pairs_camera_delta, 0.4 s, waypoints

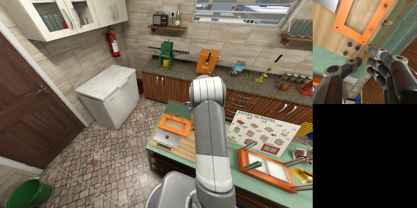R 335 61 929, 11 62 78, -11 -77 63, 14, tips 0 -19 176, 30 18 178, 0 17 178, -30 18 178. Base. Camera 934, 0 -70 -72

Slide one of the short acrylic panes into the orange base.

position x=-121 y=-53 z=+74 rotation rx=+2.0 ry=+9.7 rz=+16.1 grip=+1 thumb thumb_x=+0 thumb_y=+0 thumb_z=+0 index index_x=+0 index_y=+0 index_z=-1 middle middle_x=+0 middle_y=+0 middle_z=+0 ring ring_x=+0 ring_y=+0 ring_z=+0 | base forward=+0 left=+0 turn_left=+0.0
